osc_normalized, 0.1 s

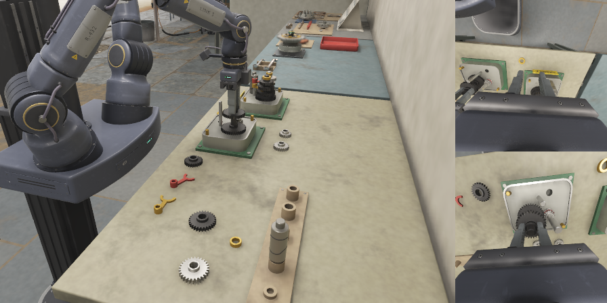R 422 137 970, 0 0 -100, 1 100 0, 25. L 284 377 1066, 0 0 -100, 0 100 0, 33. Base. Camera 679 -784 1358, -25 84 -49, 96 29 0

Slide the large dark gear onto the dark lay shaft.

[0.004, 0.000, -0.055, 0.000, 0.000, 0.000, 1.00, 0.000, 0.000, 0.000, 0.000, 0.000, 0.000, 0.40, 0.000, 0.000, 0.000]
